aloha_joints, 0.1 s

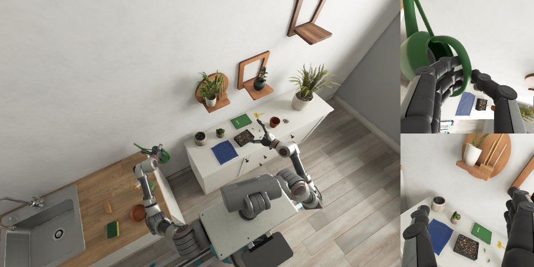R joints -26 28 37 133 -106 44 -144, 458 -373 487, 94 29 -19, 34 -84 43, 126, tips 0 -75 145, 23 74 147, 0 74 147, -23 74 147. L joints 27 24 -7 92 -135 66 -46, 707 230 370, 70 -37 -61, 27 -65 71, 5, tips 0 14 144, 23 -16 147, 0 -9 146, -23 -13 146. Torso joints 909. Base. Camera 12 172 1543, 49 -18 -85, -45 -89 -6
[0.469, 0.420, -0.130, 1.611, -2.362, 1.144, -0.804, 0.04, 0.000, 0.014, 0.144, 0.023, -0.016, 0.147, 0.000, -0.009, 0.146, -0.023, -0.013, 0.146, -0.461, 0.481, 0.646, 2.326, -1.853, 0.769, -2.510, 1.00, 0.000, -0.075, 0.145, 0.023, 0.074, 0.147, 0.000, 0.074, 0.147, -0.023, 0.074, 0.147, 0.909, 0.000, 0.000, 0.000]

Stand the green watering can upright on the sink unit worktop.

[0.450, 0.493, -0.085, 1.575, -2.288, 1.103, -0.869, 0.00, 0.000, -0.004, 0.136, 0.023, -0.003, 0.141, 0.000, 0.002, 0.141, -0.023, -0.001, 0.141, -0.463, 0.480, 0.648, 2.327, -1.852, 0.769, -2.510, 1.00, 0.000, -0.075, 0.145, 0.023, 0.074, 0.147, 0.000, 0.074, 0.147, -0.023, 0.074, 0.147, 0.909, 0.000, 0.000, 0.000]
